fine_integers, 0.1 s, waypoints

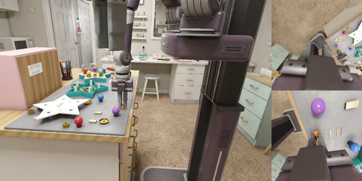R 320 58 27, -1 0 -100, 100 0 -1, 13. L 292 429 329, 0 0 -100, 63 -78 0, 41. Base. Camera 227 734 348, 5 -94 -35, -100 -6 2
31985,5816,2662,-22235,-22130,70,1276,29226,42889,32901,29587,10522,69,4127,0,0,0

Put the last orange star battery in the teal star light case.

32615,5329,4382,-22356,-21990,76,800,29219,42889,32904,29585,10522,69,4182,-27,2,-1
